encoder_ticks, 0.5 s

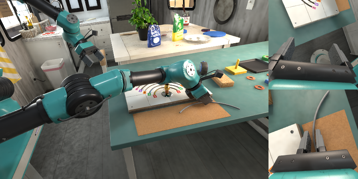R joints -14 82 29 -49 46 -132, 967 -80 904, 60 -15 -79, -23 -97 0, 16. L joints 0 10 121 31 20 115, 520 254 1049, 51 -46 -73, -56 -82 12, 94. Camera 572 -525 1327, 14 83 -54, 97 -23 -10
1887,2979,2373,1493,2574,549,16,2050,2165,3426,2405,2277,3362,94

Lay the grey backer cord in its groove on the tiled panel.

1887,2978,2373,1493,2574,550,9,2050,2165,3426,2405,2277,3362,94
